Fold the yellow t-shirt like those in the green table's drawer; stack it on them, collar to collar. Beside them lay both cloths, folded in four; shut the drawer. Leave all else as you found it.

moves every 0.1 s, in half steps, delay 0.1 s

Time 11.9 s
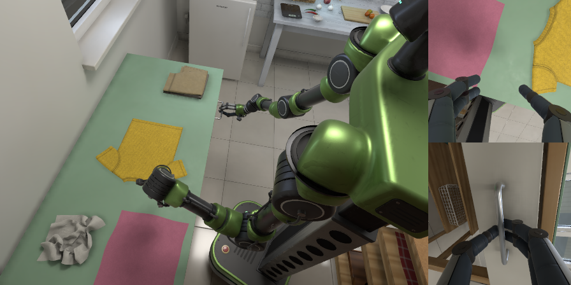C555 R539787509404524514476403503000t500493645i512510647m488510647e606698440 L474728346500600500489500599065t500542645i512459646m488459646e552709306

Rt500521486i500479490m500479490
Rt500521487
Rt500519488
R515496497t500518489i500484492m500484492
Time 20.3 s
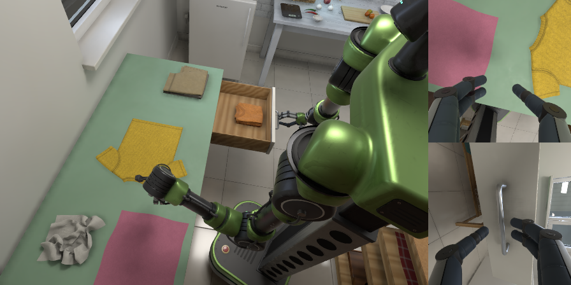C555 R632785495407534513466406504037t500473646i512526647m488527647e638701429 L469729347486599497502503600043t500530645i512470646m488470646e551709306

R512440484496496482500 L461496505491534531500t500489497i500510498m500510498
R499428482497496480500 L461496508488534531500t500502502i500501501m500501501
R494420478499496479500 L461494511488534531500t500494499i500504499m500504499
R491418475499496479500 L463494512488536531500t500505502i500498501m500498501
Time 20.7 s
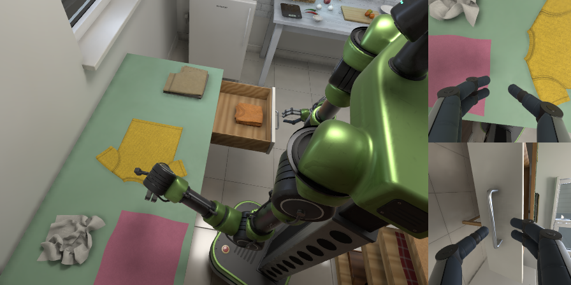C555 R633775493411544511456410505037t500473646i512526647m488527647e631705419 L462728348469595495520511597032t500524645i512475646m488475646e550709307

R491418475499496479500 L465492513490536530500t500503501i500498501m500498501
R489422474497496478500 L466490514490536530500
R488430476497494478500 L467488517490536530500
R484440475497494478500 L468488518490536530500
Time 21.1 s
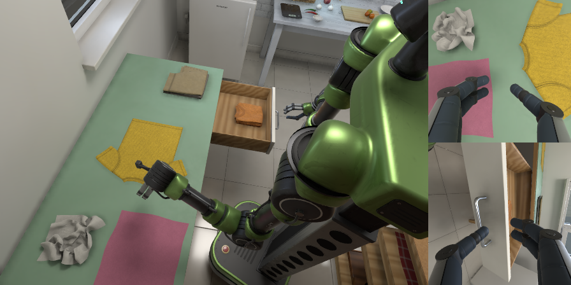C555 R632763489417556509445417505037t500473646i512526647m488527647e625708411 L456727351453588498536522591036t500527646i512474647m488474647e550709307

R477450477500492477500 L469486521490536530500
R467460477500492477500 L472486524490536530500
R460464477499490474500 L473484525488536529500
R454468477499490474500 L476486525488536529500
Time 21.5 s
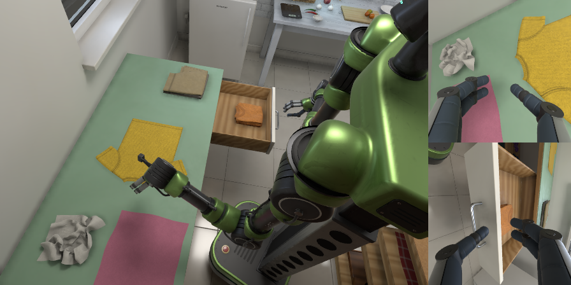C555 R627756486425566505434425503037t500473646i512526647m488527647e621709405 L451724355439579503549534581036t500527646i512474647m488474647e549709308

R450470477499490474500 L478484526487538530500
R449472478499490474500 L479484527487538530500
R446472479499492474500 L481482528488538529500
R445474480499492474500 L482482529486538527500
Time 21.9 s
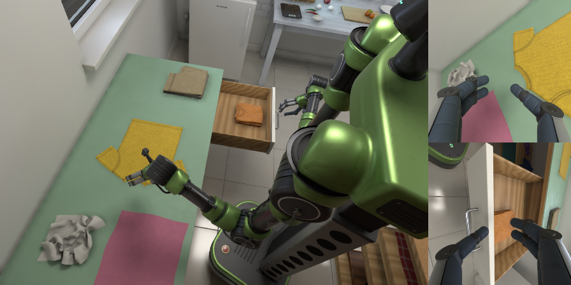C555 R619752482436577501423436500037t500473646i512526647m488527647e618709400 L447722359429569512557548566036t500527646i512474647m488474647e549709308

R443476482499492474500 L486482532486538527500
R445478483501490476500 L487484533486538527500
R445482486501490476500 L489484534486538527500
R449486488501488476500 L490484535486538527500
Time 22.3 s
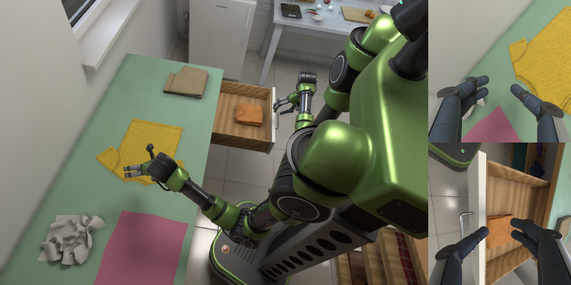C555 R611749480448585498415448496037t500473646i512526647m488527647e617709396 L444719365423559523561561550036t500527646i512474647m488474647e548709309

R450492492503486477500 L493484535485538526500
R454496495504484478500 L496484538485538526500
R452500496503484480500 L499484537485538526500
R454502497503484480500 L502486537485538526500
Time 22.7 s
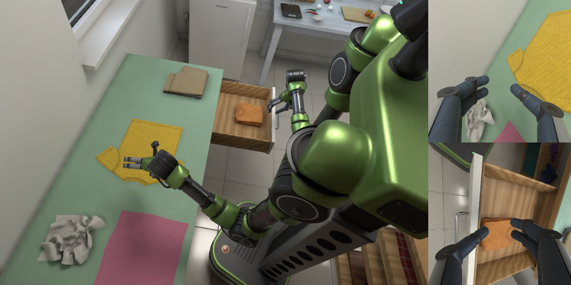C555 R603748479460591496409459488037t500473646i512526647m488527647e617709395 L443716372421550534560574531036t500527646i512474647m488474647e547708310

R453502499505482481500 L505486536485538526500
R454504500506482479500 L506488538485540526500
R454504500506482479500 L509488537485540526500
R454504500506482479500 L509490537483540525500
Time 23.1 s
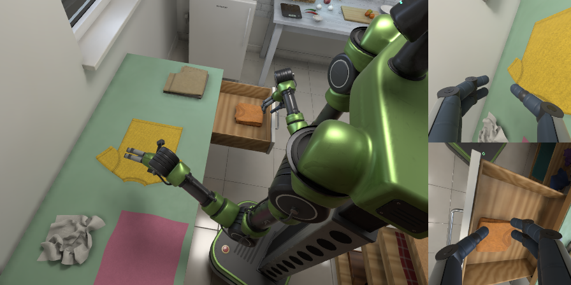C555 R596749479471596495407471478037t500473646i512526647m488527647e617709396 L444714378423542548553584512036t500527646i512474647m488474647e547708310

R454506500506482479500 L510492536483538525500
R454506500505482481500 L513492535483538525500
R457508500505484481500 L516494535483540525500
R462506501505486484500 L519496535482540524500
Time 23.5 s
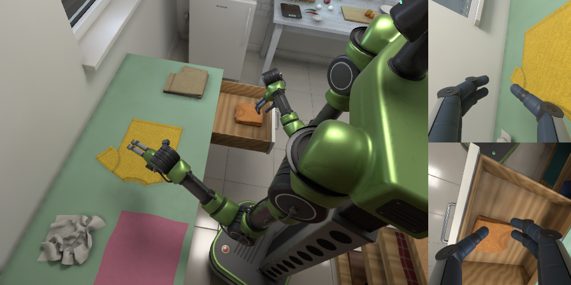C555 R589750479483598495407482468037t500473646i512526647m488527647e617709399 L446713384429537560542591493036t500527646i512474647m488474647e547708311

R470506500503490487500 L520496533482540524500
R479504501503492490500 L521498531482538524500
R487504500 L516498522487528517500
L510498513
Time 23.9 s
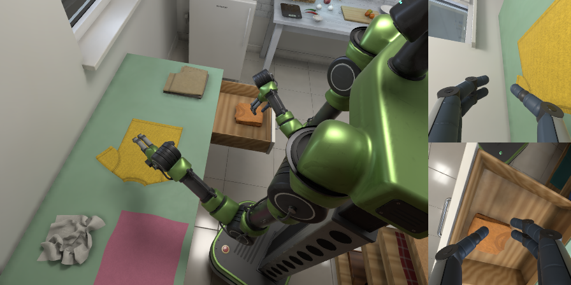C555 R585751479490599496408489464037t500473646i512526647m488527647e615709401 L449713390438535570527594477036t500527646i512474647m488474647e546708311

hold
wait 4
R504498498
L500498500
hold
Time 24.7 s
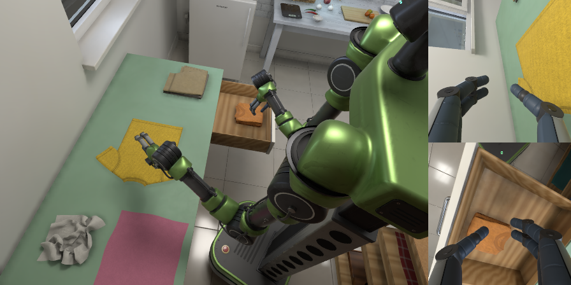C555 R584751479490599496408489463037t500473646i512526647m488527647e615709401 L449713391439535571525594475036t500527646i512474647m488474647e546708312

hold
L501498498
R501500498
hold
R500500497500498500500 L503498500499502502500
R492498497500494500500 L508500509495512506500
R484496495500488500500 L515500517489524514500
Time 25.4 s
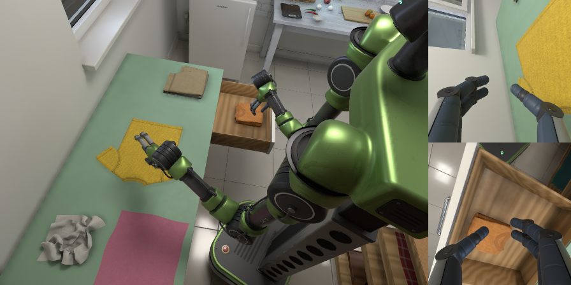C555 R585751479490599496408489463037t500473646i512526647m488527647e615709401 L449713391440535571524594475036t500527646i512474647m488474647e546708312

R472492494499480502500 L522502524484534521500
R462492491500476503500 L525504527482538524500
R456490489500472503500 L528506526480540523500
R453490489500470503500 L529508525480540523500
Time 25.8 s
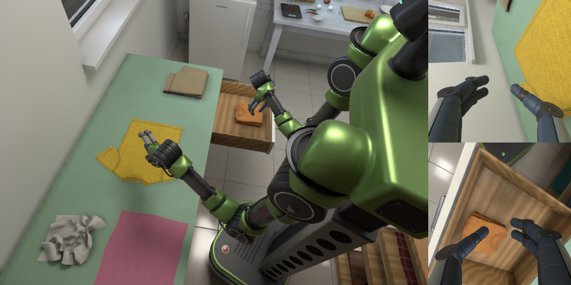C555 R580750478490599495412489454037t500473646i512526647m488527647e615709401 L453713395449536578509593464036t500527646i512474647m488474647e546708312

R454490487499470502500 L529508522480540523500
R454490487499470502500 L530510520480540523500
R455490486502470501500 L530512520479540521500
R457490484502470501500 L529514518479540521500
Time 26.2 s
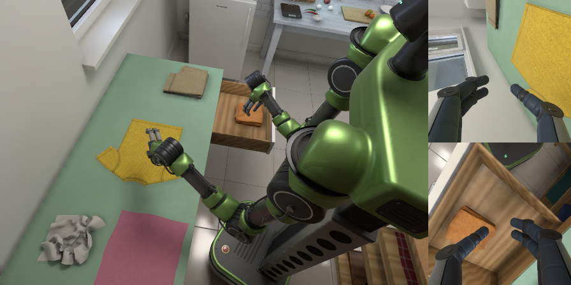C555 R572749477490599493421488440037t500473646i512526647m488527647e614709402 L457715399463539584489588454036t500527646i512474647m488474647e546708313

R456490481502470501500 L531514516479540521500
R456490481500470500500 L530514513479540521500
R456490481502470501500 L530516510479540521500
R456490481502470501500 L528518509477540523500
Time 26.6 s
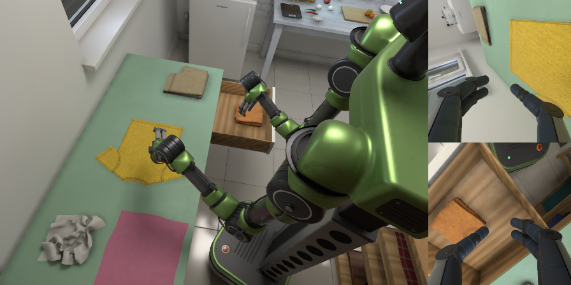C555 R565748474492599492432489427037t500473646i512526647m488527647e613709402 L462717402476546586468580449036t500527646i512474647m488474647e545708314

R457490480502470501500 L528518506476540522500
R457490480502470501500 L529518505476540522500
R459490478500470500500 L527518501477540520500
R458490476500470500500 L527520501477540520500
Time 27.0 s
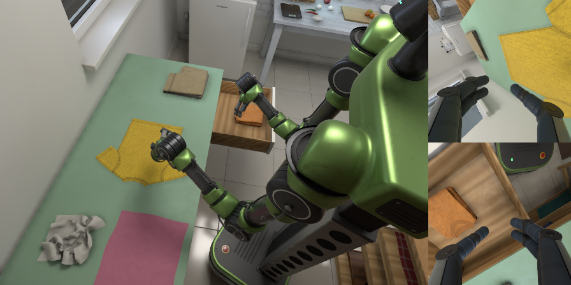C555 R558746471493599492445489417037t500473646i512526647m488527647e612709402 L467721403489555583448568448036t500527646i512474647m488474647e545708315

R458488476502470501500 L524520498477540520500
R458488476502468501500 L522520497474540521500
R458488476502470501500 L522520494474540521500
R459490474503470500500 L520520493474540521500
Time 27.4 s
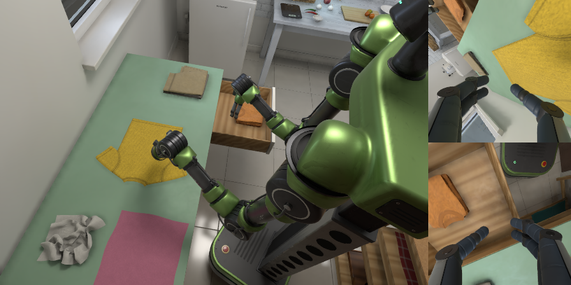C555 R551745467494599491460490409037t500473646i512526647m488527647e611709402 L471724403500565576430554454036t500527646i512474647m488474647e545708316

R459490474503470500500 L520520490475540519500
R461488472503470500500 L519520489475540519500
R461488472502470501500 L517520485475540519500
R462488471502470501500 L514520485473540519500
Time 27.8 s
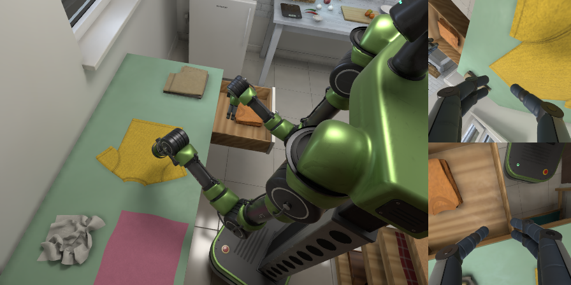C555 R545743463496600492476491403037t500473646i512526647m488527647e610709402 L474728401509576565416540465036t500527646i512474647m488474647e545707316

R462488471503470500500 L512518484473538519500
R463488469503470500500 L511518483473538519500
R463488469504470501500 L509516482473538519500
R464490468504470501500 L507516480473540519500
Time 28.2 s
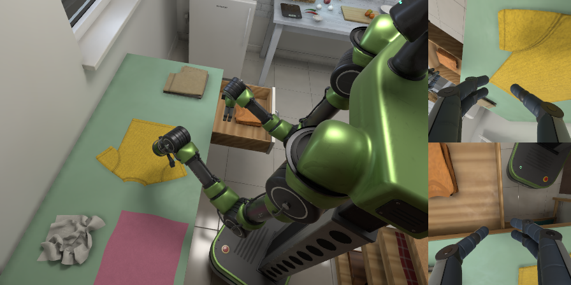C555 R539741459498600493492493401037t500473646i512526647m488527647e609709402 L476732399513585551406526479036t500527646i512474647m488474647e544707317

R464488468504470501500 L506514479473540519500
R464488468503472500500 L503514480473540519500
R464488468503472500500 L501512478471538518500
R466488466504472501500 L499510479471538518500
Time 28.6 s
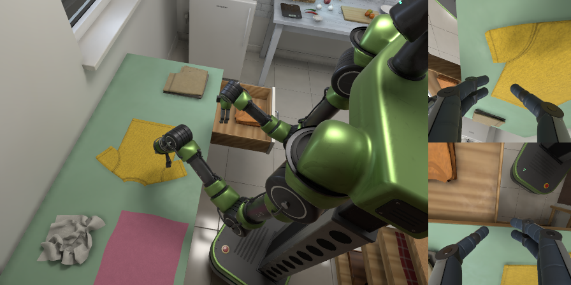C555 R533740454499600495508495400037t500473646i512526647m488527647e608709402 L476734395512593534401514497036t500527646i512474647m488474647e544707318

R465488463506470499500 L497508478471538518500
R465486463506470499500 L494506478471538518500
R465486463506470499500 L493504477471538518500
R467486464504472501500 L490502477471536518500
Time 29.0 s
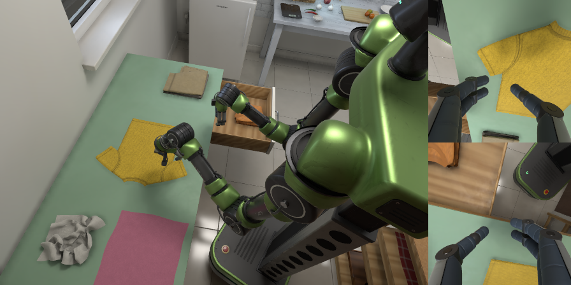C555 R527738449500600497524497403037t500473646i512526647m488527647e607709401 L476736391508598516402506517036t500527646i512474647m488474647e544707319

R472488468504476501500 L492502481475532516500
R479492474504482501500 L494500485480524513500
R488494483502488501500 L497500490487516507500
L499498494
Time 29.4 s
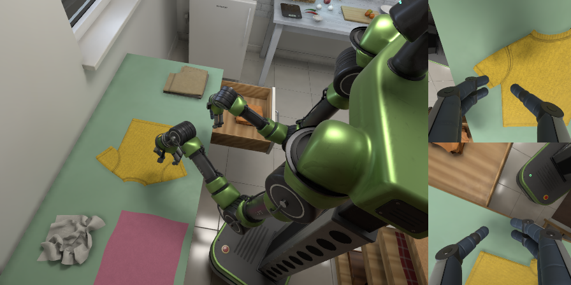C555 R522737444500600500537500407037t500473646i512526647m488527647e606708401 L474736388501600502405501533036t500527646i512474647m488474647e544707320

hold
hold
hold
hold
B505498504
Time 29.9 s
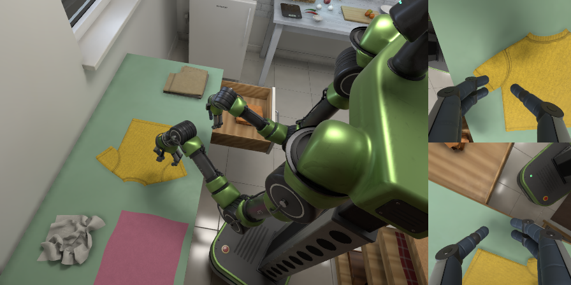C555 R522736443500600500538500408037t500473646i512526647m488527647e606708401 L474736388501600499406501535036t500527646i512474647m488474647e544707320

B513494510
B524489518
B533485526
B542482532
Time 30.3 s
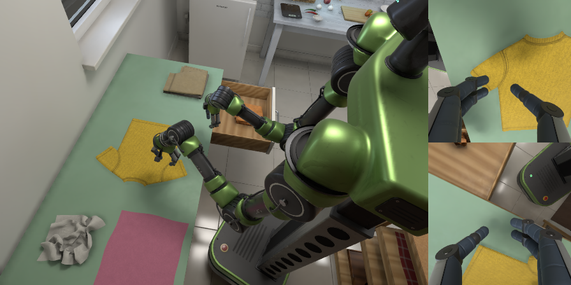C555 R515736446500600500542500409037t500473646i512526647m488527647e598708409 L469736388500600500405500531036t500527646i512474647m488474647e540707325

B549479538
B554477542
R501500498 B558475545
B561474547
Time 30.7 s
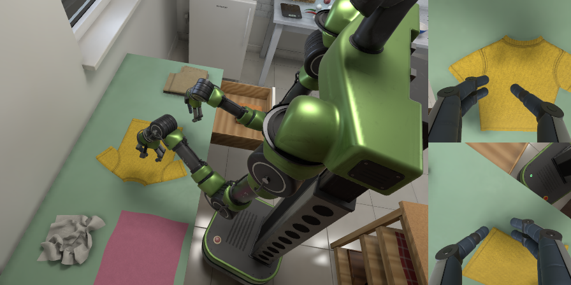C555 R490736454500600500551500414037t500473646i512526647m488527647e576708427 L451736392501600500402501521036t500527646i512474647m488474647e528707337

B562474548
B561475547
B558476544
B553478541
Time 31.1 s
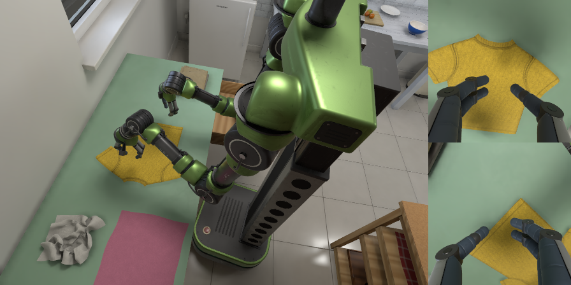C555 R460737460500600500563500422037t500473646i512526647m488527647e549708444 L429736393501600500400501507036t500527646i512474647m488474647e514707348

B547480537
B539483532
B531486525
B521490517
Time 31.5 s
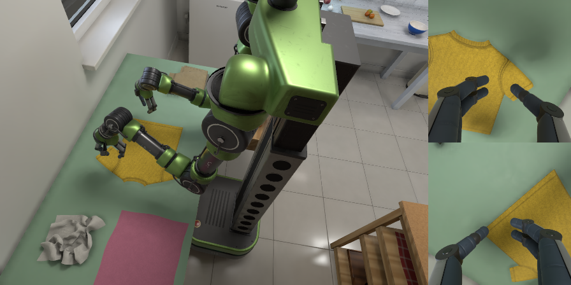C555 R436737461500600500570500429037t500473646i512526647m488527647e530708454 L413737391501600500400501497036t500527646i512474647m488474647e503707355

B512494509
hold
hold
hold
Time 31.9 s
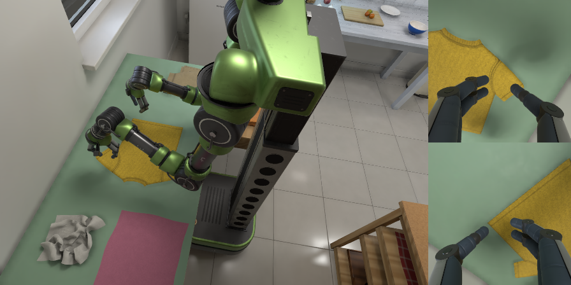C555 R431736461500600500572500430037t500473646i512526647m488527647e526708455 L409736391501600500400501495036t500527646i512474647m488474647e501707356

hold
hold
hold
hold
